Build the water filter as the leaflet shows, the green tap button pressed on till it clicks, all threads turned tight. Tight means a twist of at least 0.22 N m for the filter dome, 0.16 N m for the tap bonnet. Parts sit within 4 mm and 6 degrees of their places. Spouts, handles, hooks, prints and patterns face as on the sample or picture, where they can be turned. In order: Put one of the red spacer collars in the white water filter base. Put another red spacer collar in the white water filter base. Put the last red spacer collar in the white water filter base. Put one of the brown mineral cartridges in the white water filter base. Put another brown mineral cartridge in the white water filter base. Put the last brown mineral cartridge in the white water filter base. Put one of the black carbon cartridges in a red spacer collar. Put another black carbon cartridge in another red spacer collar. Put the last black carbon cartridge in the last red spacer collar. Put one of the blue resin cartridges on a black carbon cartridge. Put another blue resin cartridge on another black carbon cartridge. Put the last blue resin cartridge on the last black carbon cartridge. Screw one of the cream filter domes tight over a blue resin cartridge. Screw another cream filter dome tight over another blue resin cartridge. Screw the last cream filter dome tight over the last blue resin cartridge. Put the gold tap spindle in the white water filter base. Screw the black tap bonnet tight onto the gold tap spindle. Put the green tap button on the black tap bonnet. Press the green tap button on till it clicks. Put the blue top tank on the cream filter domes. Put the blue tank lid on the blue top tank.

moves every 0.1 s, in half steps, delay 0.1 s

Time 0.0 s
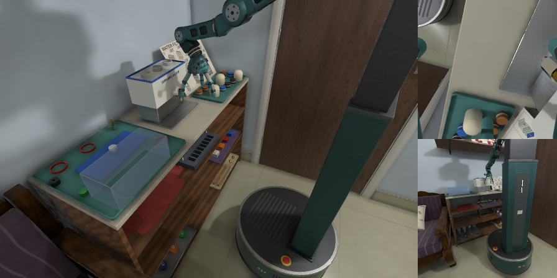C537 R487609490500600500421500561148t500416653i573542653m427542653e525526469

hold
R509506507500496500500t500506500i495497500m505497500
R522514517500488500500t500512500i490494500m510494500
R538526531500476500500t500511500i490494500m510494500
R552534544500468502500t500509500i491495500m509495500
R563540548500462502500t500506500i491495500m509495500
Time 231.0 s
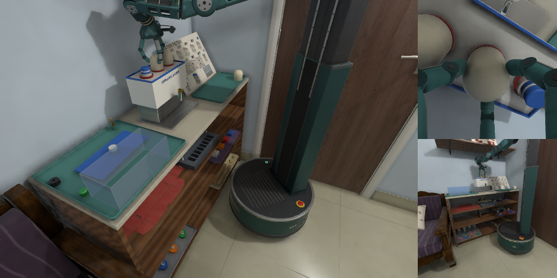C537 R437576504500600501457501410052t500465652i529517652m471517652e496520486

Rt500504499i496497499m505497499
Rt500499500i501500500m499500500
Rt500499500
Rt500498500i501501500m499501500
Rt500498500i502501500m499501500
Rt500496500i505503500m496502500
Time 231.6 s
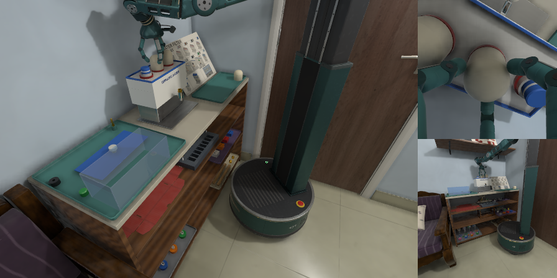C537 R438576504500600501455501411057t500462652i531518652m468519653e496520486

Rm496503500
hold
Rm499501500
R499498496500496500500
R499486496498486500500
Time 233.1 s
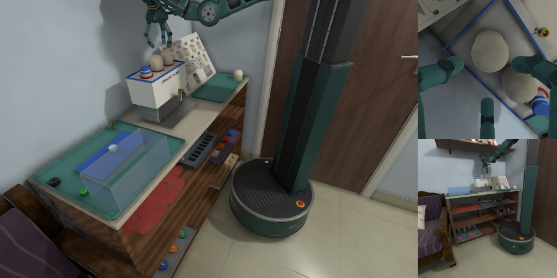C537 R444565526503600501492502400066t500459652i535520652m464521653e501530495

R569526584502504500500
R580528574500508500500
R587532567500512502500
R591534565500514502500
R592536561500512500500
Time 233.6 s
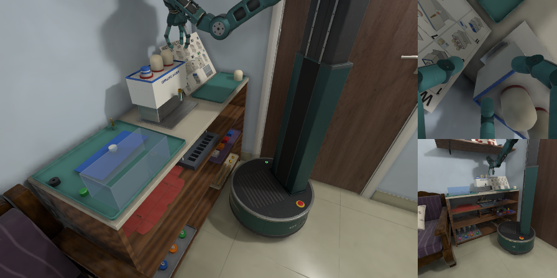C537 R463572546502600502486502401066t500459652i535520652m464521653e513545507

R590538559498510500500
R588542559500510500500
R587546561500508500500
R585546562500506500500
R585546562500506500500
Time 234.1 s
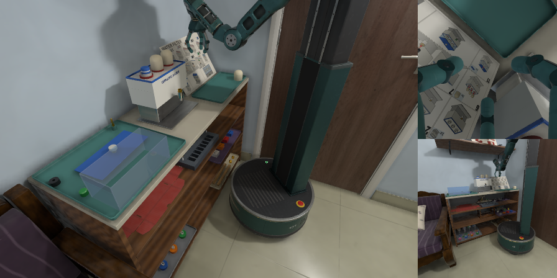C537 R487583562501600501478501403066t500459652i535520652m464521653e529558513

R585548562500506500500
R587548561500508500500
R586546560500508500500
R586544560502508500500
R588546559502508500500
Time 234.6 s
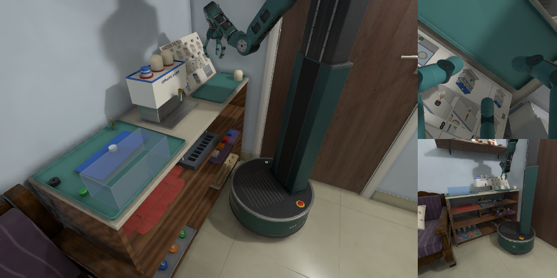C537 R509595579500600500472500404066t500459652i535520652m464521653e544565518

R588546559500508500500
R588544559500508500500
R586542560500508500500
R586544560500508500500
R584546558502508500500
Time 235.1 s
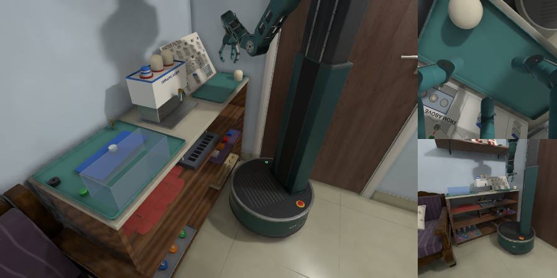C537 R532607594500600500465500406066t500459652i535520652m464521653e556568522

R577546553502508500500
R555540537
R531532522
R513518508
hold
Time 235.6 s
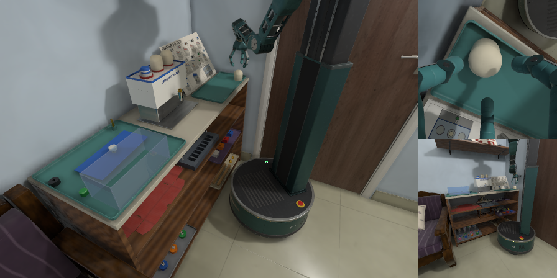C537 R547618604500600500461500408066t500459652i535520652m464521653e562567526

R500500500
hold
R498502500500502502500
R494518501
R490536503
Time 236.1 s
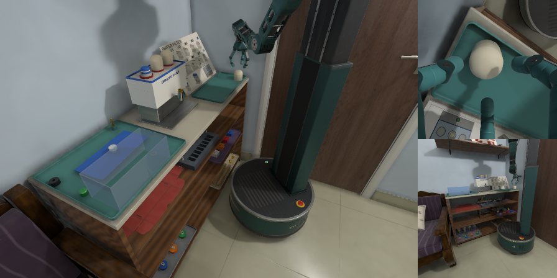C537 R547618605499600500460500408066t500459652i535520652m464521653e563567526

R492552501
R496558501
R500554500
R500538500
R500520500
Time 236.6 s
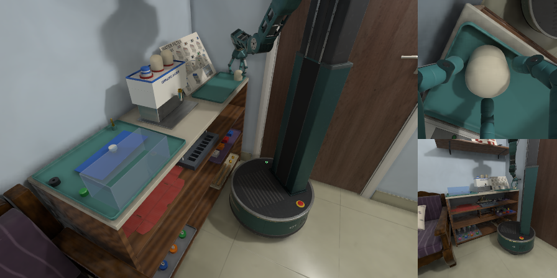C537 R546631605499600500460500408066t500459652i535520652m464521653e562567527

hold
hold
hold
Rt500505500i496498500m505497500
hold
Rt500505500i496498500m505497500
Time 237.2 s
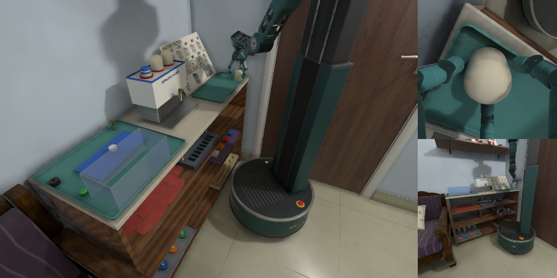C537 R546633605499600500460500408061t500461652i534520652m466520653e562567527

Rt500505500i496498500m505497500
Rt500505500i496498500m505497500
Rt500503499m504498498
Rt500508497i489494496m512493495
Rt500515495i481489493m519489492
R500488500t500517494i479488491m521488491
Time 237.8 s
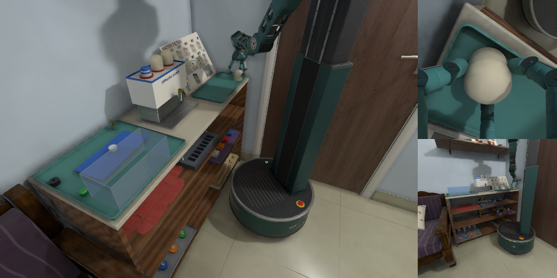C537 R546633605499600500460500408053t500465652i530518652m470517652e562567527

R500470500
R491448489500496500500
R476430471500490500500
R457426449500482500500
R445434430500476500500
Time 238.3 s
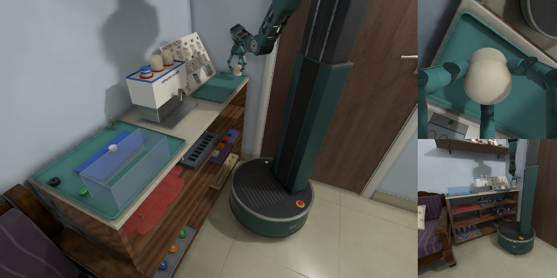C537 R543621601499600501464501407052t500466652i530517652m471517652e562568524

R435446420500470500500
R431454416500468498500
R429456416498470498500
R431456416498470500500
R431456416498470500500
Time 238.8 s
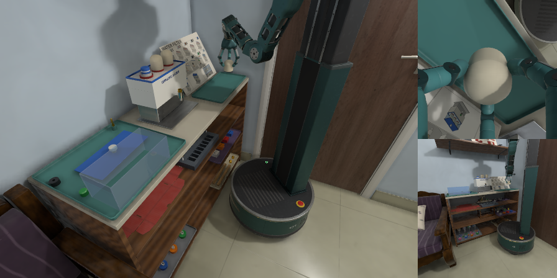C537 R525608580500600501490501401052t500466652i530517652m471517652e559573512

R431456416498468500500
R431454416498468500500
R431454416498470500500
R429454416500470500500
R427454417500470502500
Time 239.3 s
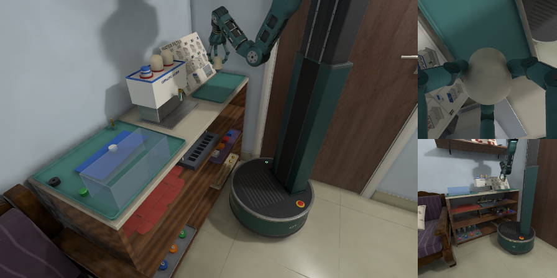C537 R508596558500600501517501402052t500466652i530517652m471517652e554574505

R429456418498470502500
R429456418498470500500
R429458418498468500500
R427456417498468500500
R429456416498470500500
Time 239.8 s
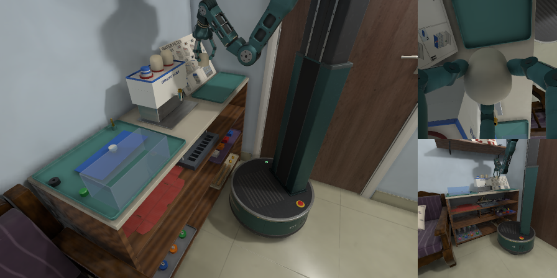C537 R489585537499600501544501410052t500466652i530517652m471517652e543571500

R431456416500470500500
R435454416500470500500
R435452416498470500500
R435454416498472500500
R431456416498472500500
